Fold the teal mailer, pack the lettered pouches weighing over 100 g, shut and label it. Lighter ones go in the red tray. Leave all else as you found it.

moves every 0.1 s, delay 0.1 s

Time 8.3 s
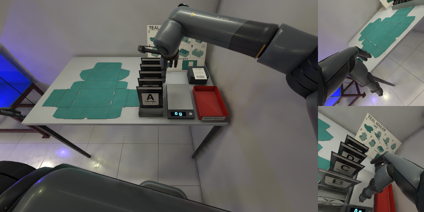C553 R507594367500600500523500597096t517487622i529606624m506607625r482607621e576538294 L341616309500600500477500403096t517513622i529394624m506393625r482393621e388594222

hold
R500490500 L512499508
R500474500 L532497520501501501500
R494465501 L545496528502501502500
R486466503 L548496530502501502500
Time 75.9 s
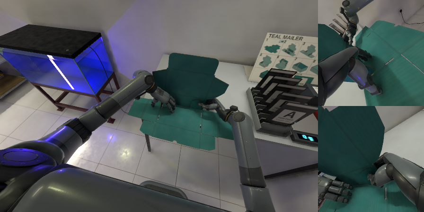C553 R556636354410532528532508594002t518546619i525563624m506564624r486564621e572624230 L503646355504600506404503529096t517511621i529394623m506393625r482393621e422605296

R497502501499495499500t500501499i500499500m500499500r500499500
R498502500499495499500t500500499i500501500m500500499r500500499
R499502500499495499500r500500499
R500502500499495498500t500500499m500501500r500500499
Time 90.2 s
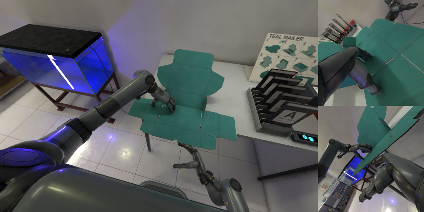C553 R522652292405502530530502595096t517487622i529602625m506607625r482607621e560613177 L503646355504600506404502529096t517510622i529394623m506393625r482393621e423605296

R507477504491493485500i501506498e559480504
R508477506492492485500i501507498e540486508
R507478509493491485500i501507497e518497508 Lm500498500
R507482510493492485500i501506498
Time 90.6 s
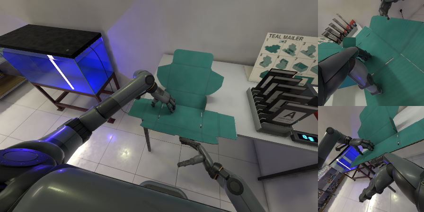C553 R524642292406529515519511598096t517487622i529605624m506607625r482607621e583604177 L503646355504600506404502528096t518510622i529394623m506393625r482393621e423605297

R506490508495495490500
Ri500504498
Ri500501499m500502499
Lt500498500m500499501
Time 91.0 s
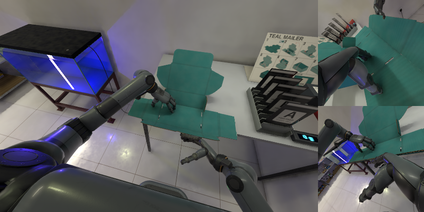C553 R525638294409540508515515598096t517487622i529607623m506606625r482607621e585606179 L503646355504600506404502528096t518510622i529394623m506392624r482393621e423605297

Ri500501500
Rm500503499
Lt500498501m500499502
R502500503500500499500m500503499
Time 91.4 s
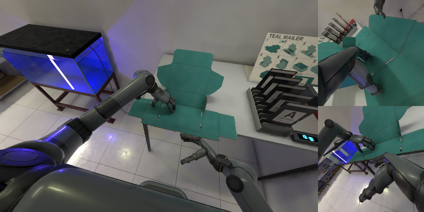C553 R525638294409540508515514598096t517487622i529606623m506606625r482607621e584606179 L503646355504600506404502528096t518510621i529394623m506392624r482393621e423605297

R503494508498498493500m500503499
R506487514496495487500m500504499 Lm500499501
R507483519496493483500e502516528
R507483521496492482500e471532532 Lt499498500m500499501
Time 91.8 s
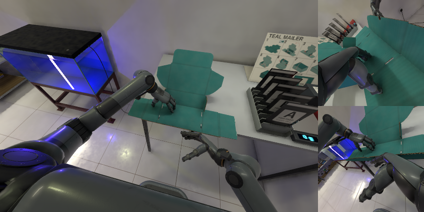C553 R526635296412548503513517598096t517487622i529607623m506607625r482607621e585608183 L503646355504600506404502528096t518510622i529394623m506393625r482393621e423605297

R506485521496493482500e466534537
R505489520497494481500e491522542 Lm500499501
R506493521498494480500
R506495521500495480500m500502499
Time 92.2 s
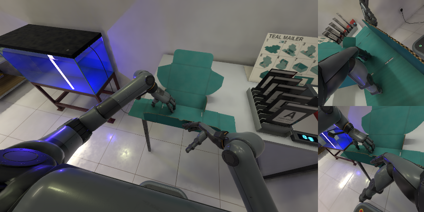C553 R530630304431572492509519598096t517487622i529607623m506608625r482607621e578619198 L503646356504600506404502528096t518509622i529394623m506392624r482393621e423605297

R504497519501496480500 Lm500501501
R503499517502497480500
R502502516502498480500
R502505515503498480500
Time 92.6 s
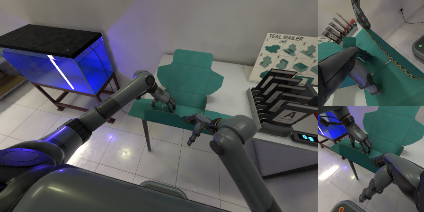C553 R532628311454589491509515598096t517487622i529607623m506606624r482606621e584620214 L503646355504600506404502528096t518510622i529394623m506392624r482393621e423605297

R503509517504497481500 Lm500501502
R505513519505495482500r500503499
R505512515504495487500r500505499
Rm500500501r499507498
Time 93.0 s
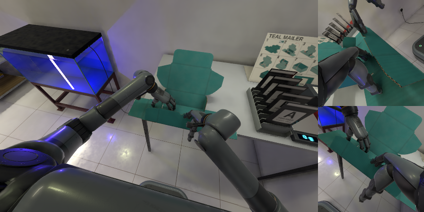C553 R533632317480598496507506600096t517487622i529607623m506609624r482602622e588619225 L503646355504600506404502528096t518510622i529394623m506392625r482393621e423605297

R502504504r499508498 Lm500502501
Rt500502501i500497501m500496501r499506498
R500502496500504501500m500496500
R498499485502509501500t500501500i500496501m500498499r500505498
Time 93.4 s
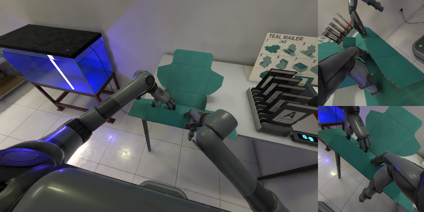C553 R534632317482598497507504600096t517488622i529605624m506607625r482604622e588618227 L503646355504600506404502528096t517510621i529394623m506392624r482393621e423605297

R498499479503512501500t500501501i500497501m500501500r500498500 Lm500502502
R499501478504512501500t500509502i499493501m500496500r501493500
R502504477505511499500t500515504i499490502m500494501
R505508475507510495500t500523504i499486502m500492501r501494500
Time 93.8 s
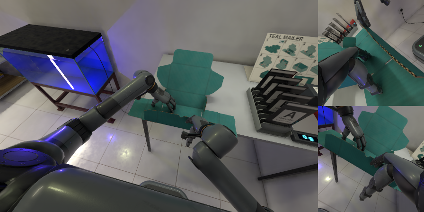C553 R533631308481598507524498597091t517493623i528598625m506603625r482602621e586620217 L503646355504600506404502528096t518510621i529394623m506392624r482393621e423605297

R511511474508510492500t501529502i499484501m500492500
R516514475508510492500t501531499i499483500m500492500r500496500
R520516478508509492500t501519498i499490499r500497500 Lt499498501
R522517482508509492500t501513495i500492498m500494499r500496500e509480467
